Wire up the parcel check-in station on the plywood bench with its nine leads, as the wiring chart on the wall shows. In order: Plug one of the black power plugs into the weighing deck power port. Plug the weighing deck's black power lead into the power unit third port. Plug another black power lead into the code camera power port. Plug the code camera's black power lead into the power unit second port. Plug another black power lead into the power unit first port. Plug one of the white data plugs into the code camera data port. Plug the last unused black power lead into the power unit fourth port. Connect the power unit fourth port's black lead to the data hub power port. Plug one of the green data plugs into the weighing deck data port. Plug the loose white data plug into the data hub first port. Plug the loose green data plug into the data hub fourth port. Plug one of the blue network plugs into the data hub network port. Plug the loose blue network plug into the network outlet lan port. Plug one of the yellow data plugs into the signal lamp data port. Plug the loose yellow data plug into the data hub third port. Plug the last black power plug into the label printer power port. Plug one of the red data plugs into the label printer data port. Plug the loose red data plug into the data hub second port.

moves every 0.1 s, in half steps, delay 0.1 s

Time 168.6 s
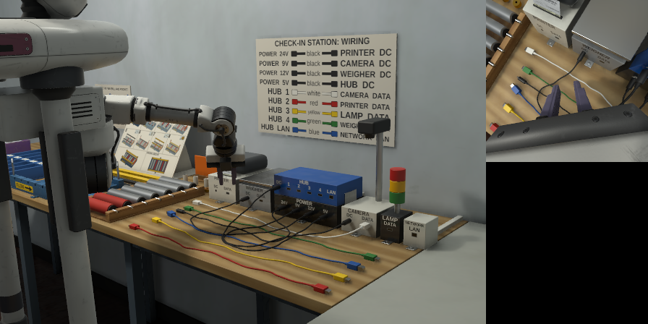C512 R485605657499587550600499503026e396542620

R456518523502462501500e504502501
R458518525500462500500e504502501
R459518526500462500500
R459518526500462500500
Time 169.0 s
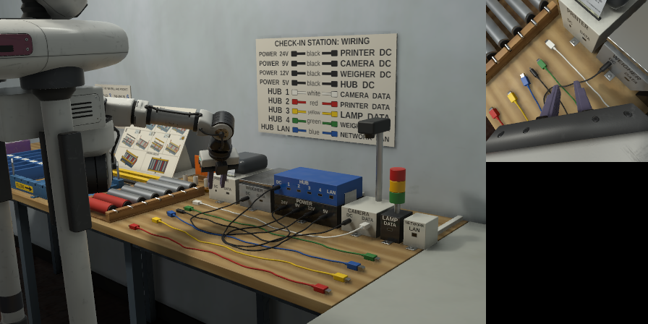C512 R477609661487586548596500527026e396543620

R459518526500462500500
R457520526500462500500
R454526529500462500500e500514503
R450534534500466500500e502518504
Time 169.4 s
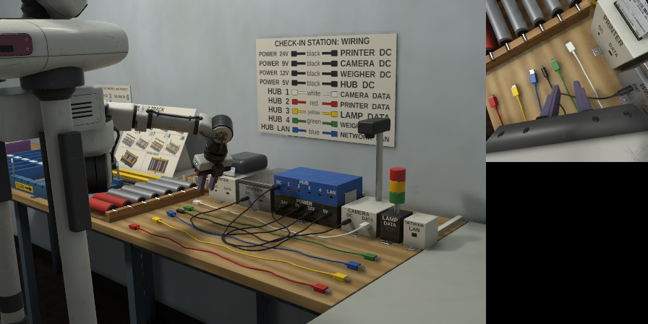C512 R468613668473587542583500555026e397547621

R449540538500472500500e495524503
R453544536500482500500e490526502
R463540531500492500500e487518500
R475530523e492516501
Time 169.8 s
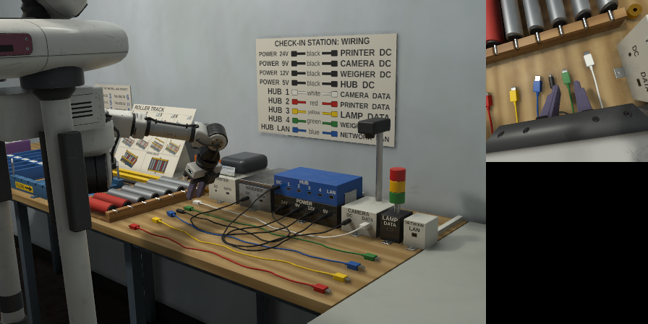C512 R457621675465587535570500572026e395552622

R487516512
R496506505
hold
hold
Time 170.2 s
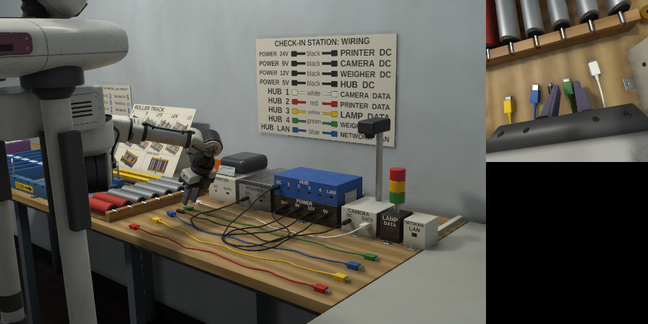C512 R454626679464587535569500572026e394554622

hold
R501506498
R501510498
R501512498
R501512498
R500512497
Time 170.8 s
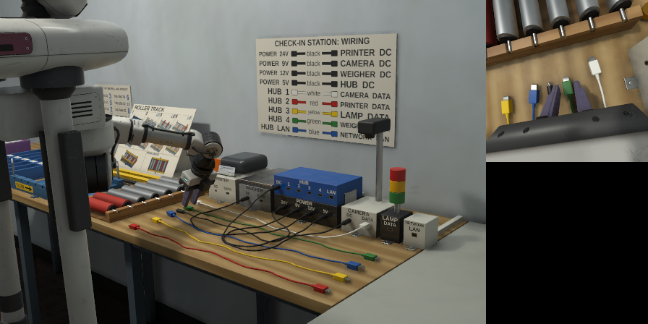C512 R454627678465587535569500572026e394555622

R498512499
R500512500
R500512500
R500512500
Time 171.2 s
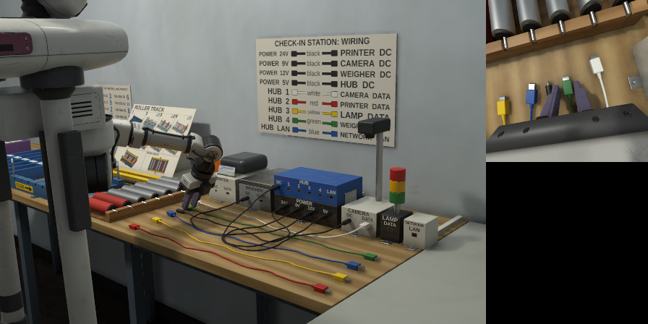C512 R454630678464587535569500572026e394556622

R500510500
R500500500
hold
hold
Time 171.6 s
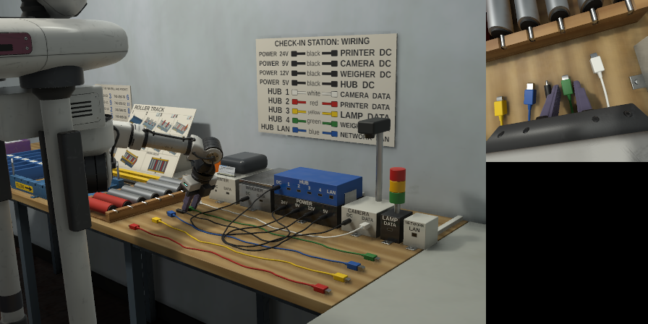C512 R454631678464587535569500572026e394557622

hold
hold
hold
R500500500500500500474
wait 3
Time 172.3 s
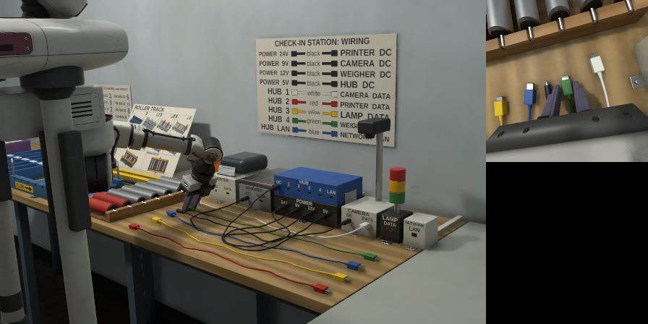C512 R454631678465587535569500572017e394557622

hold
R500480500
R500452500
R504430498500506503500
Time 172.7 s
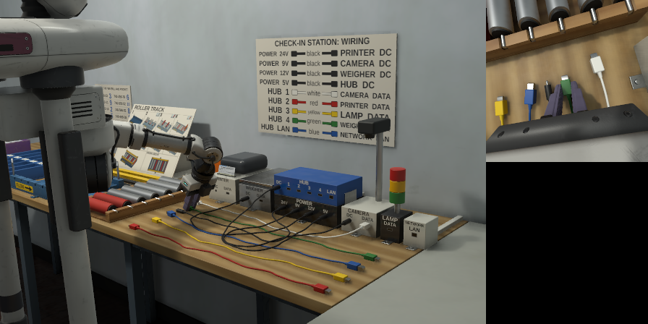C512 R454630678464587535569500572017e394557622

R511422496500516503500e494452492
R518430494500526500500e489456491
R523444491500534500500e485464490
R526462491499538502500e487474491
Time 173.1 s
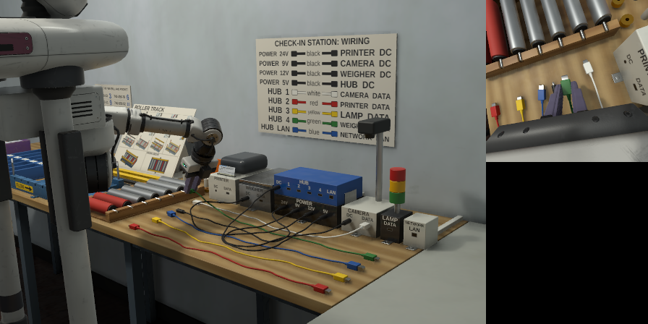C512 R456614677468586539577500564017e392548620

R528470489500538500500
R528476489500538500500
R528478489500540500500
R528480489500540500500
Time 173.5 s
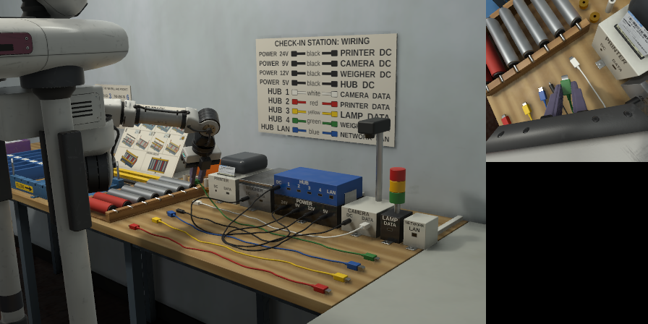C512 R462607675479586546592500540017e389544618

R529482488498538499500e484488491
R530484486498538499500
R529486488500538500500
R530488486500540500500
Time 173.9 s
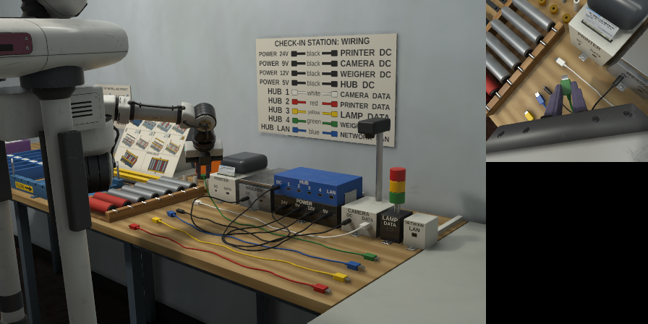C512 R467604673492586549599500516017e385542617

R533492483500540500500
R534498482499538502500
R535504480497538500500e496504499
R541512477498540499500
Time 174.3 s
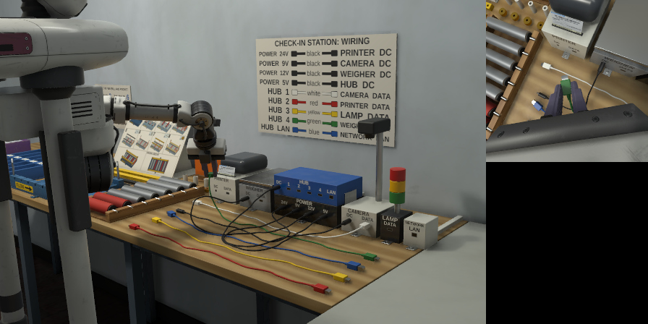C512 R474602669507586550599501484017e383543616

R543522474500540500500
R550538469500538500500
R555556463498538499500e515536513
R561566463498538499500e524538515
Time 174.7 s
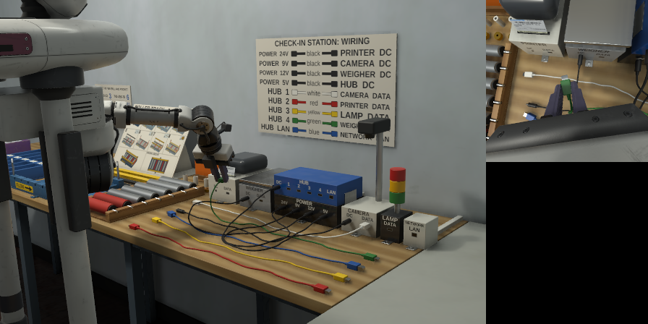C512 R484606664521587545590501457017e383547617

R564570465500538500500e528542516
R566560485500530500500e543540518
R563544509501520498500e547530516
R552528526500510500500
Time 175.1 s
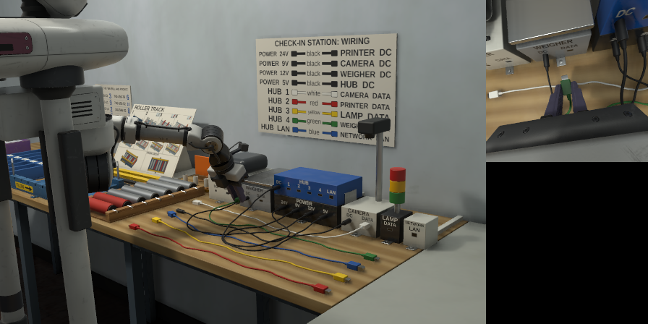C512 R497620658532587538576501435017e390555620

R538514533500504500500
R523506525
R510500513
R503498503
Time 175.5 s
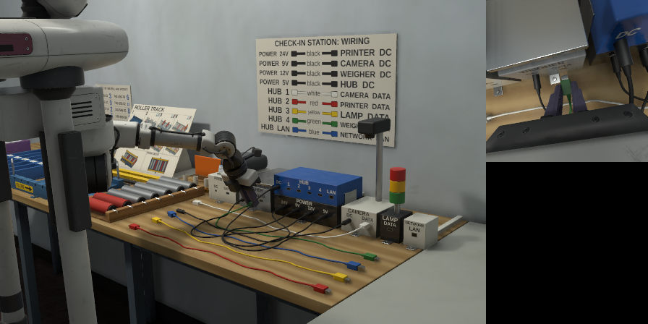C512 R506624663534587536573500431017e398559623

hold
R500500500
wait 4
R503498503
R508498507
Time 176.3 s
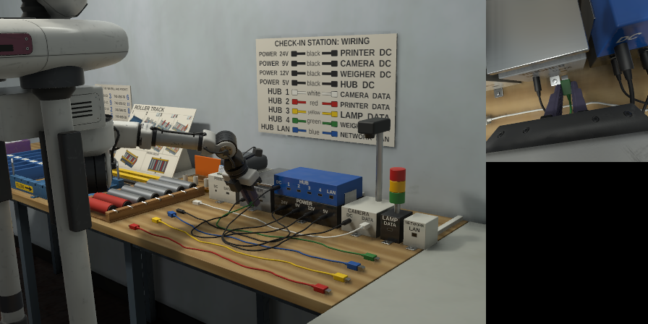C512 R506624663534587536573501431017e398559623

R508498509
R508500509
R508500509
R509500508
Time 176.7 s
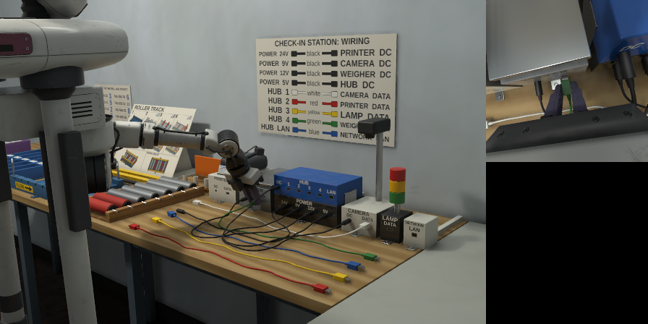C512 R507624665533587536573501431017e400559623

R512500510
R515500516503502497500
R518500518
R502502501501500498500
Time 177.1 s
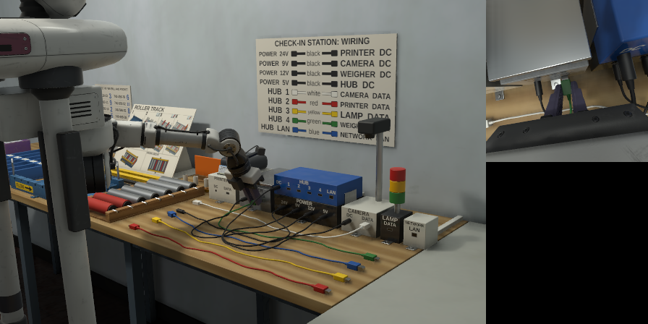C512 R508624665532588535573501432017e401559623

R502502501503500497500
hold
hold
hold
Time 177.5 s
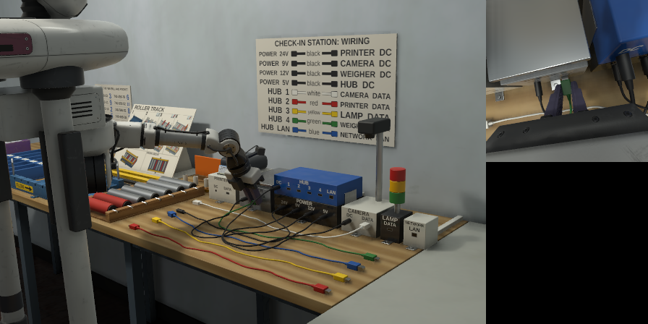C512 R508624665533587536573500431017e401560623

hold
R501500498503502497500
R498500496
hold
R498500499
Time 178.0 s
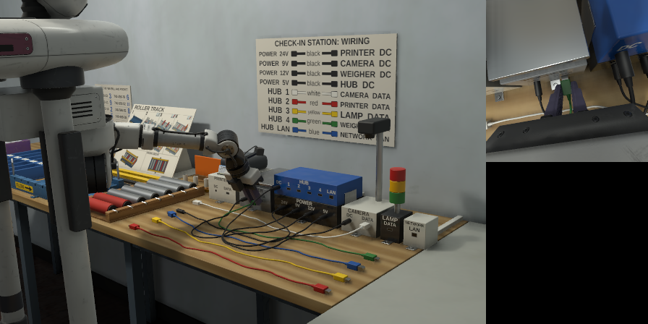C512 R508624665535586536572500431017e399560623

hold
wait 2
R495500496
R491498492
R491498492
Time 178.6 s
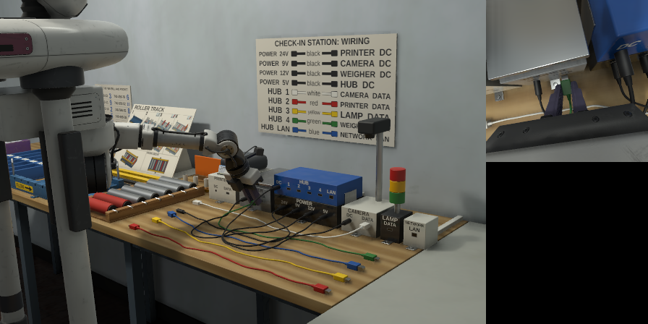C512 R507624664535587536572500431017e399560623

hold
R500500497
hold
hold
hold
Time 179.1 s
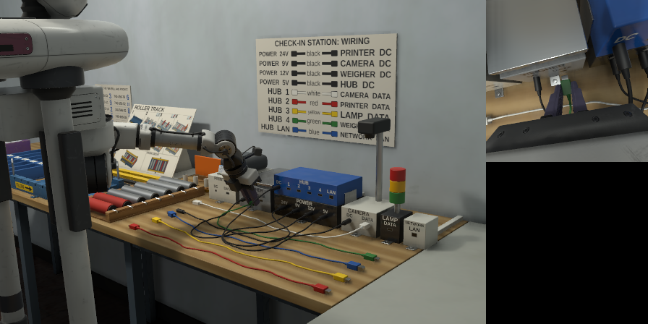C512 R506623663535587536572500431017e398560623

R502500501
R505500504497498500500
R509500505
R509502508500500500500
R508502509
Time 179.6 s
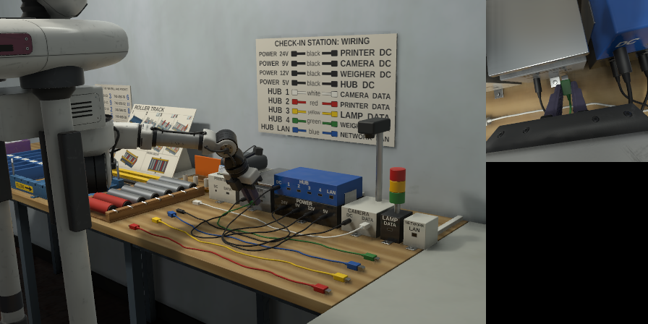C512 R507623664534587536573500431017e399560623

R508500509
R509498508
R511500509
R511500512e511498502
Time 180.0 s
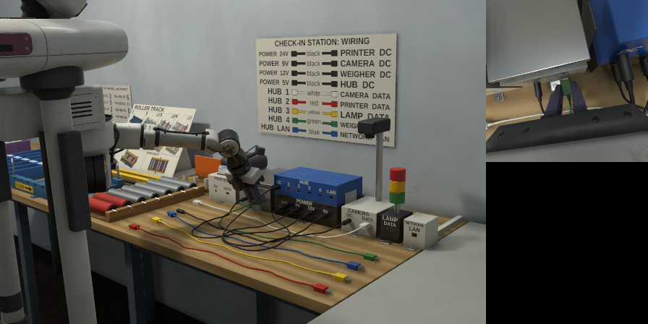C512 R508624665534587535573500431017e401561623

R512500513e511498502
R515500516e510496501
R515500516e510500501
R517500517e510504501
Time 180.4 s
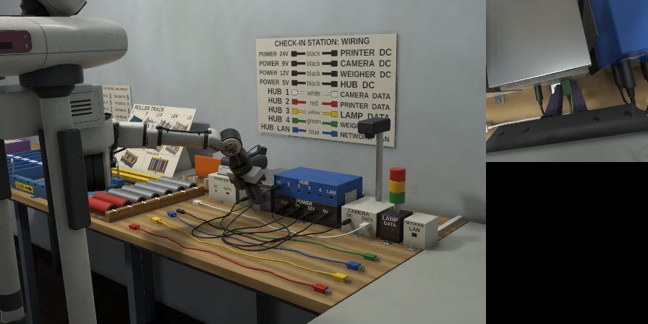C512 R509624666533588535572500431017e403560624

R520500520
R502502501503500497500
hold
hold
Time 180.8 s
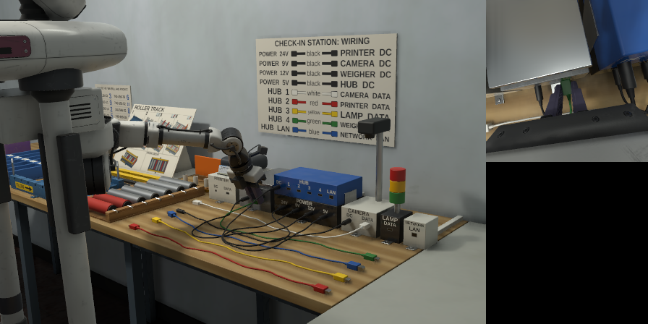C512 R509624666533588534572500431017e403560624

hold
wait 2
R502500501501500498500
R500500497
R500500497501500498500
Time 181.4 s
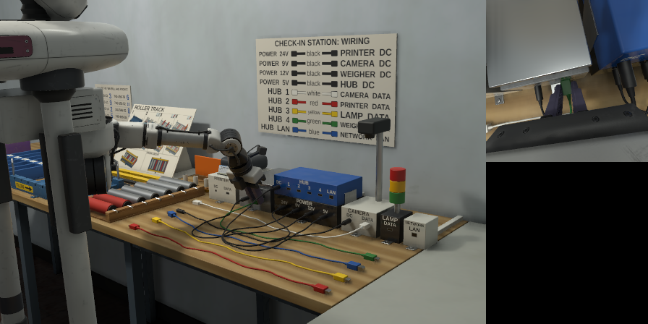C512 R509624666534587535572500431017e402560624

hold
hold
R498500499500500500510
hold
hold
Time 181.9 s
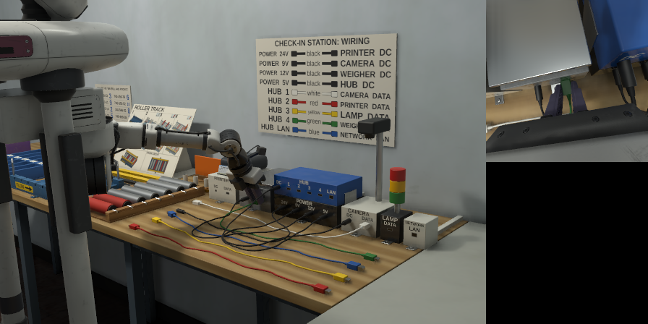C512 R509624666534587536573500431017e402560623

hold
hold
hold
R495488493
R486468485
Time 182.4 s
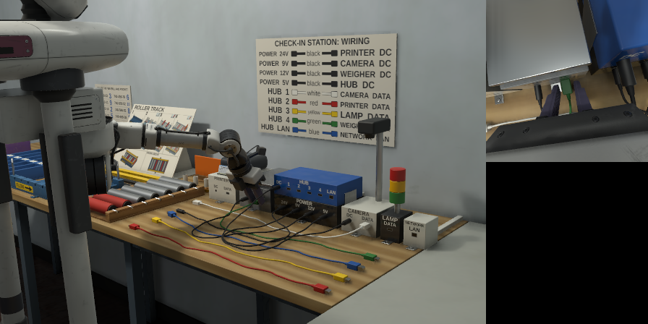C512 R509624666534587536573500431027e401560623

R475456484500494500500e474470494
R465456491501482498500e475462492
R461468503501470498500
R461484514500464500500
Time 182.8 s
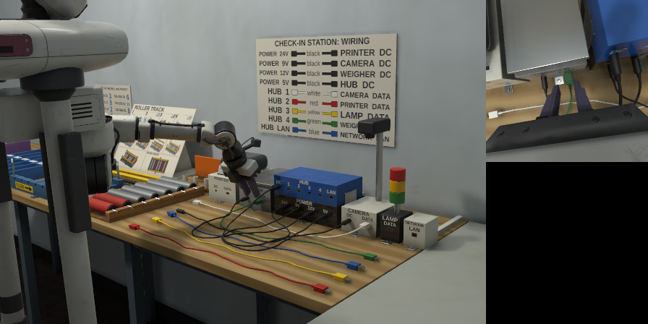C512 R504616664532586538577500436027e397555622

R466496521499462502500
R468502522500464500500
R468502522500464500500
R468502522500462500500e510490501
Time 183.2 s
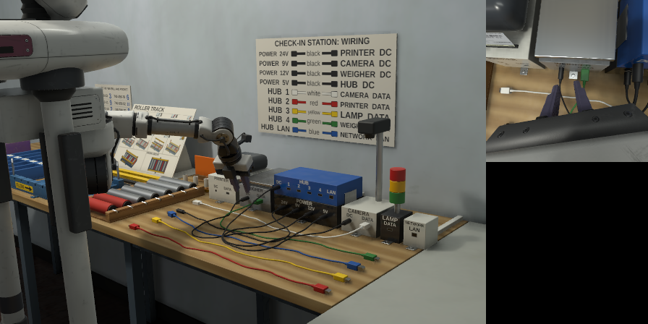C512 R498614667523587545589500455027e396553622

R469502524500462500500
R469502524502464501500
R468502522500464500500
R469502521500462500500
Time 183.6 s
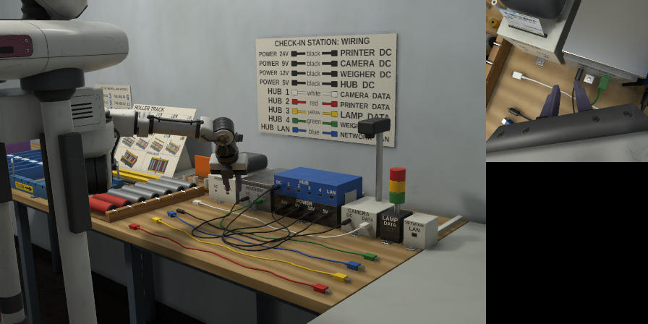C512 R490614672508586550599500484027e397552622

R469502521500462500500e514494502
R469502521500464500500
R466502521500464500500
R469502521500462500500
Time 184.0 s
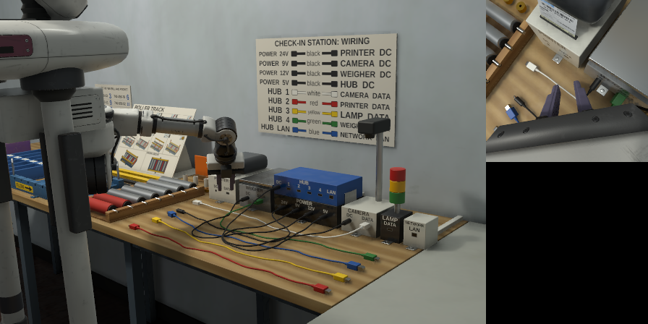C512 R483615677495587550599499511027e400551622

R469502521502462501500
R469502521502464501500
R466502521500464500500e514498502
R468504522500462500500
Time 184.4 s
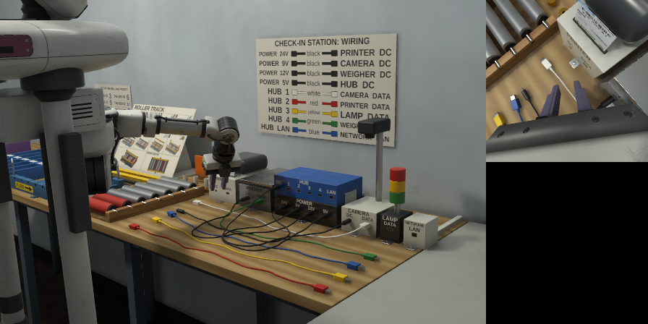C512 R477615681481586547593500538027e403553623

R466506524500462500500
R462514526500464500500
R457520532500468500500
R453530536500472500500
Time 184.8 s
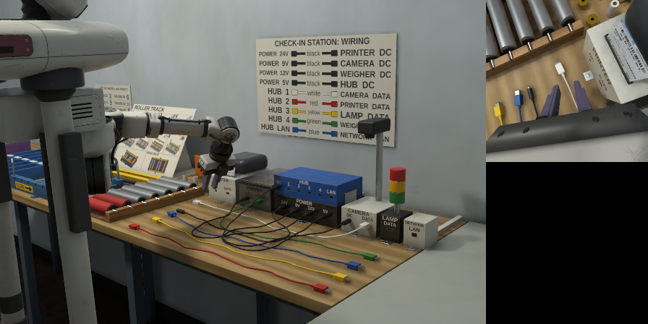C512 R470617685471587540581500559027e406554624

R456536536500480500500e502518501
R467534530
R479524519
R489514509
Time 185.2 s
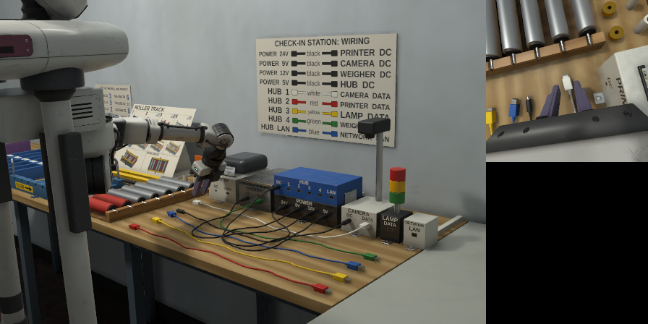C512 R461624693464587534569500572027e406558624

hold
hold
hold
R500502500502498501500
R501506498502494501500
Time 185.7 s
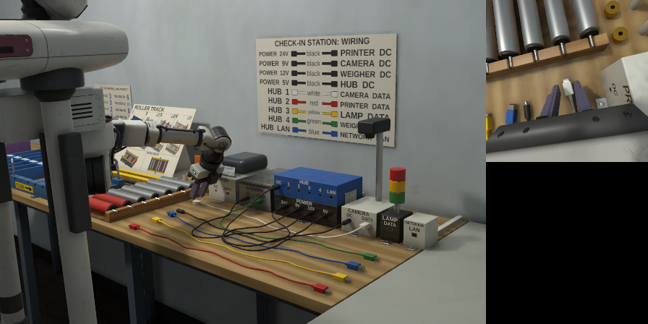C512 R459626695464587535569500572027e406560624

R504510495500492500500
R503512497500492500500
R503512497500490500500
R503512497500492500500
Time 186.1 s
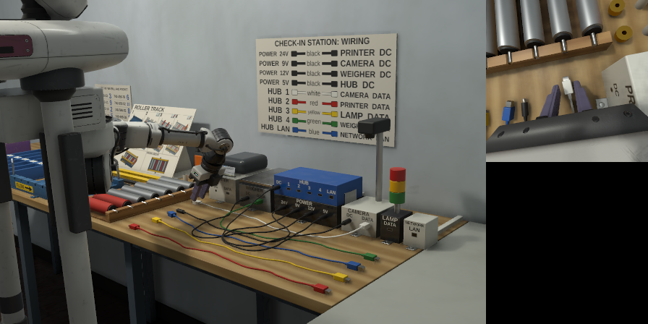C512 R460627694462586533566500575027e408561624

R501512498
R500510500
R500510500
R500512500
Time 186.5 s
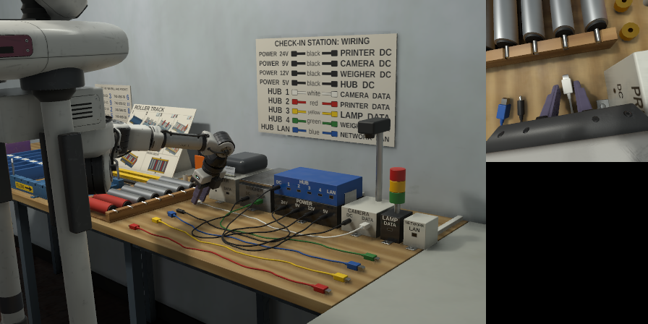C512 R460630694461587532563500578027e409563624

R500512500
R500512500
R500500500
hold
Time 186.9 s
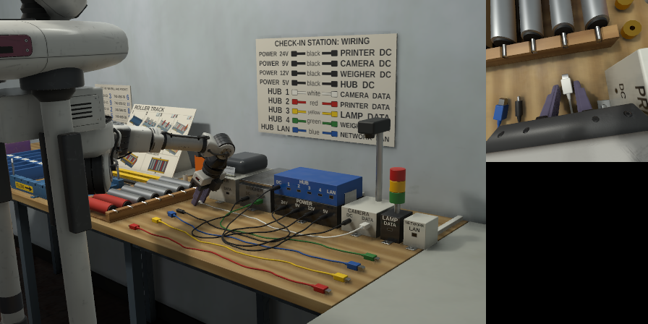C512 R460631694461586532563500578027e409564624

hold
hold
hold
hold
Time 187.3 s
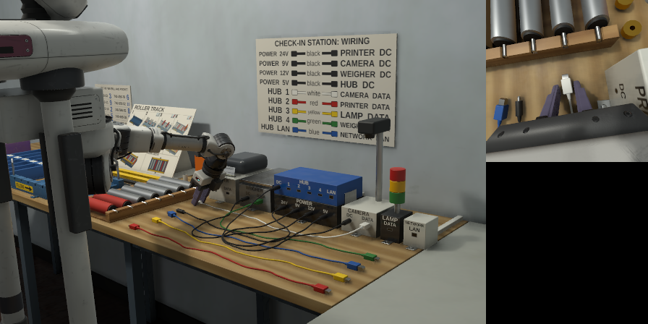C512 R460631694461586532563500578027e409564624

R500500500500500500473
hold
hold
hold
hold
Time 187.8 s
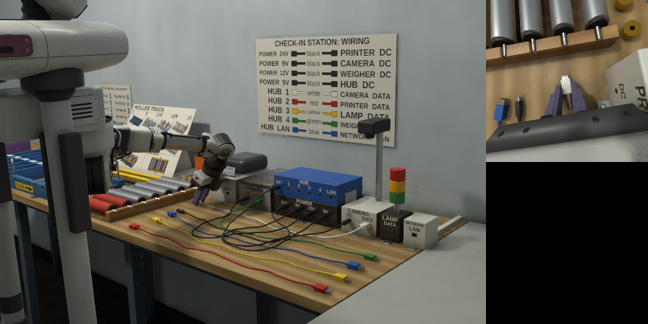C512 R460631694461586532563500578017e409564624

hold
R501488498
R505462494
R514438483500506500500
R525432468497518500500e483458496
R532444454497530500500e474454494
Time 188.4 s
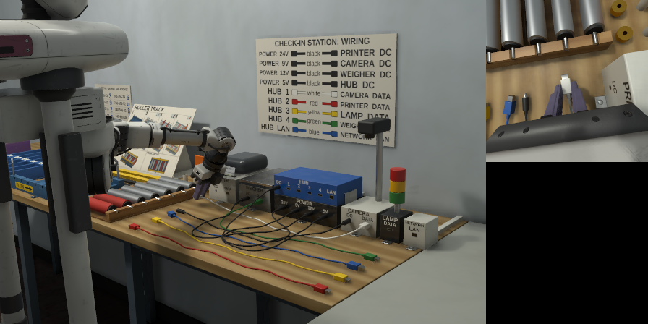C512 R461626693461587532563500577017e408560624

R536460446500536500500
R538474443500538500500
R537480445499538502500
R537482445497540500500
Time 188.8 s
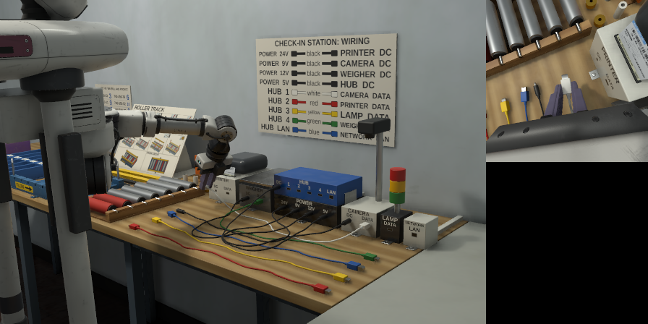C512 R468615681471586541581500559017e402553623

R537482442498540499500e477482493
R538482443498540499500e480480493
R540482444500538500500e487480494
R541486446500538500500
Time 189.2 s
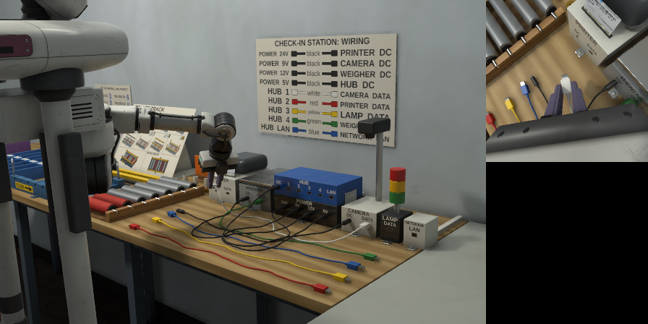C512 R475611671482587547593500536017e398549622

R543488447500540500500
R543486450497540500500
R544488451497538500500e498492499
R547492451500538500500e503492500
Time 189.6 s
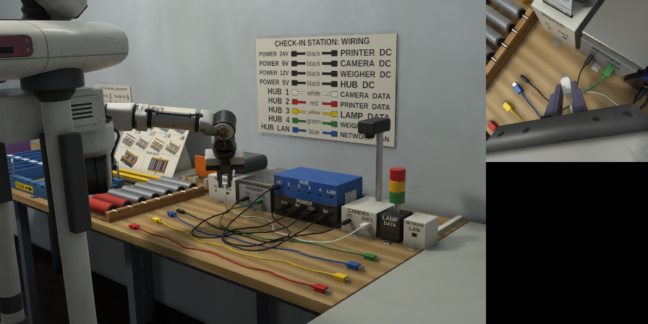C512 R485607658498587550600500504017e396547621

R550494454500540500500e507496501
R552496455498540499500e509502502
R554498459498540499500e513506503
R557500462500540500500e517508504
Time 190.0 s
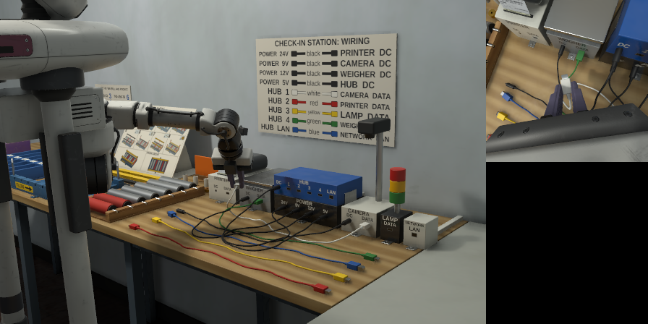C512 R495606648512587548597500476017e398546621

R560504464500540500500e525508505
R563506467498538499500
R566508469498538499500
R568508482500536500500
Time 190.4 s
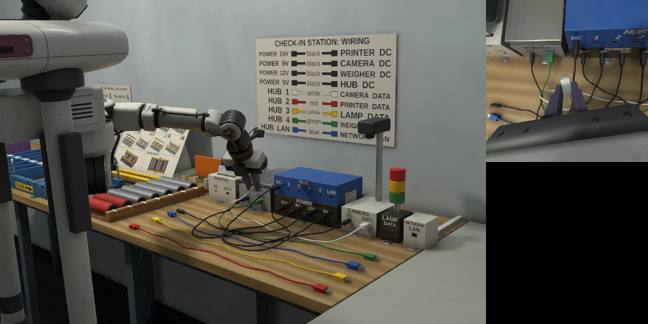C512 R508606640525587542586500449016e402548622

R570510505500530500500e544516506
R563512522500518500500e546514505
R548510530501508498500e537510503
R530506526
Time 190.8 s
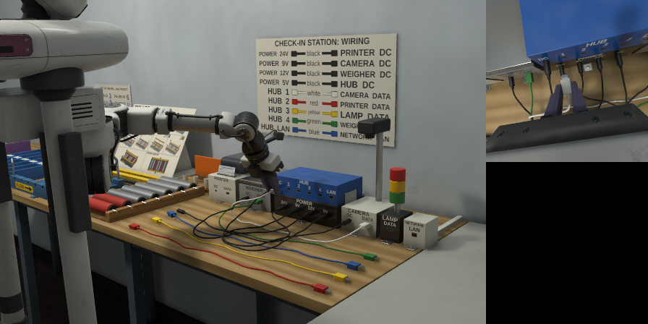C512 R521608639533587536574500432016e412552624

R514502515
R505500504
R500500503
hold
